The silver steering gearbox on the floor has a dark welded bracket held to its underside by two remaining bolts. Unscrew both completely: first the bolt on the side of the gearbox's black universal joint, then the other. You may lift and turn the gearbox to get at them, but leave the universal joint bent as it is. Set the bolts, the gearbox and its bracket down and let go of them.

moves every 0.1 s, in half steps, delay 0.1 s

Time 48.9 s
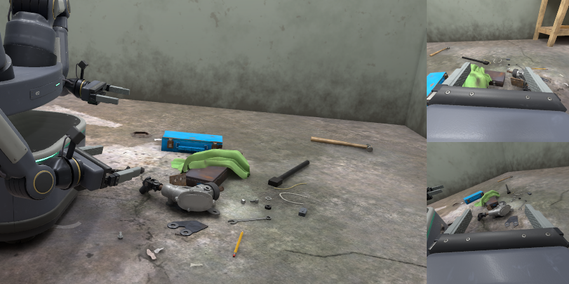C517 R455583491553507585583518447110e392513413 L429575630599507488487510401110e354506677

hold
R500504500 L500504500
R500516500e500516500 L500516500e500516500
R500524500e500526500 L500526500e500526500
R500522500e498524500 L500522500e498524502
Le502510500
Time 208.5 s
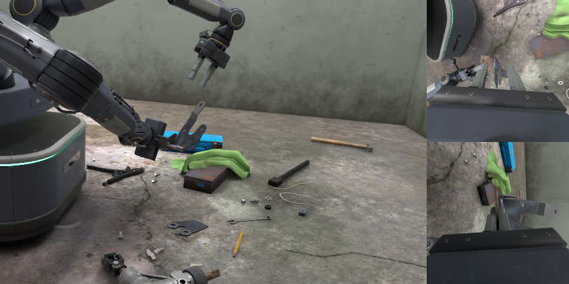C517 R473599570533544583525411538004e438533455 L490553609460589477573546551040e446478592

R506532512491526534500 L466494571496496488500
R510528518491530536500 L472496557498496490500
R511520522491534534500 L481496537
R513512526493534530500 L492496516500500498500
R515510528495536528500
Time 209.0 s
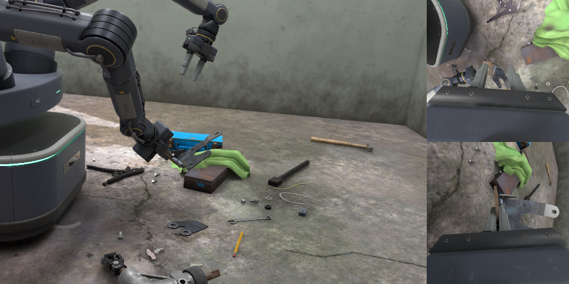C517 R475607574536564568563429533004e449514478 L483552624469591474575541552040e442469598

R515506528497538528500
R515502528499540526500
R515500528501540524500
R513498528501542522500
R513498528503544520500
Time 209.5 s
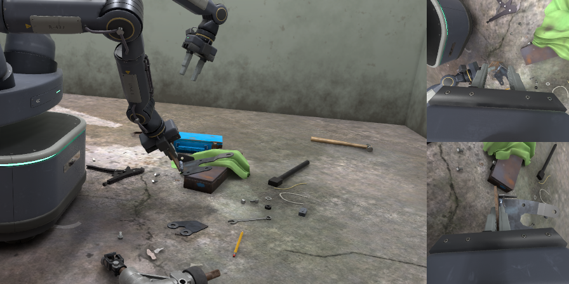C517 R479610581539575554585449509004e450503503 L483552624469591474575541552040e442469598

R513496528506544518500
R511498526506544518500
R509496526506544518500
R509498526506544516500
R509504524506542512500e466496571
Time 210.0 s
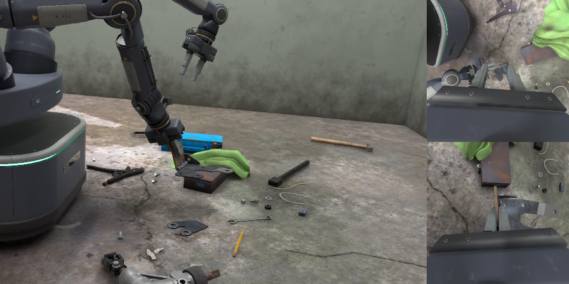C517 R483610590542582538589470465004e444497524 L483552624469591474575541552040e442469598

R505516522506536510500e472514557
R504532516504526508500e483534540
R502548508504516504500e493552524
R502558504502510500500e496560514
R500564502e496566506
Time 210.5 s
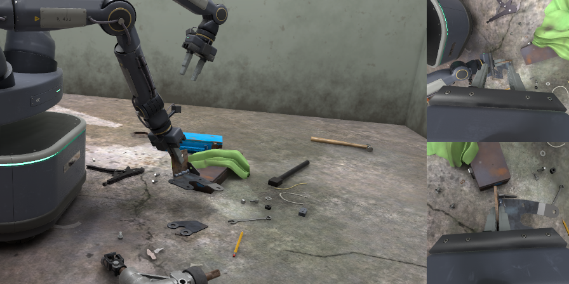C517 R484620594543585530579480443004e438503537 L483552624469591474575541552040e442469598

R498564500e494566506
R500554498
R502540498
R500530498
R500520500
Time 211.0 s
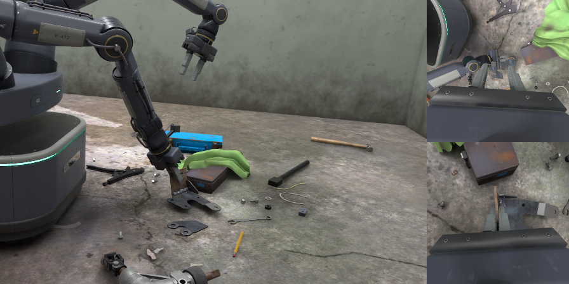C517 R484635594544585530579480442004e437519539 L483552624469591474575541552040e442469598

R500516500
R500512500
R500510498
R498508500
hold
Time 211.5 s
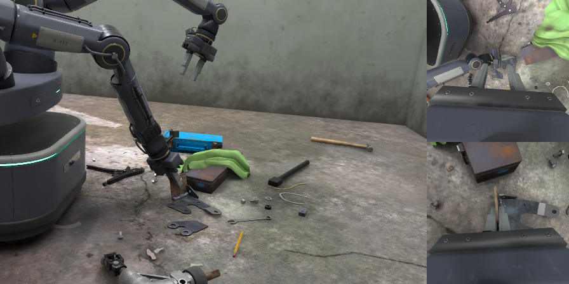C517 R484639594545584528578477442004e435525540 L483552624469591474575541552040e442469598

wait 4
L500498498
hold
hold
hold
R496504498504500502540
R496504498504500502540
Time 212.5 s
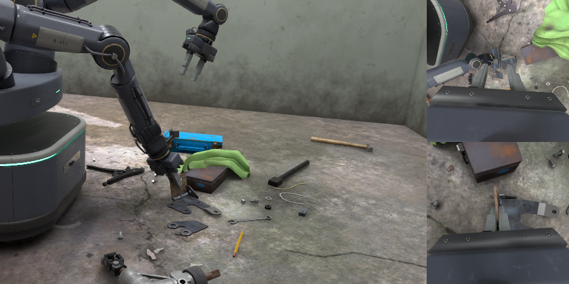C517 R484639594545585528578477442004e435525540 L483552624469591474575541552040e442469598

R496504498504500504540
R496506498502500504540
R498502500502500502540
R500498500502500500540 L500496500
R500498500502500500540
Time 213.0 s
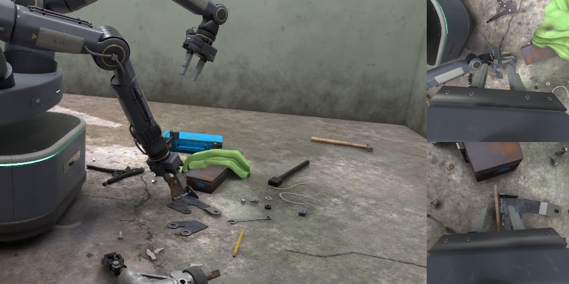C517 R484640594544585529579479442044e435525540 L483552624469591474575541552040e442469598

R498498500500500500540
R498498500500500500540
R500498500500500500527
hold
hold
